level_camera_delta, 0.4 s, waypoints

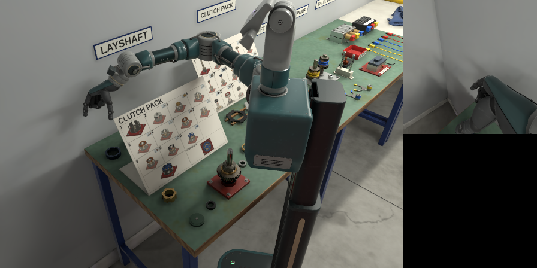R -389 717 1019, -12 88 -46, -97 -1 22, 59, tips 15 -4 124, 15 97 125, 6 44 74, -10 40 66, -21 39 60. Base. Camera 930, -1 62 78, 100 1 0

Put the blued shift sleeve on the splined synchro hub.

R491623508501511504499t501500500i500500500m500500500r500500500l500500500 B500500500
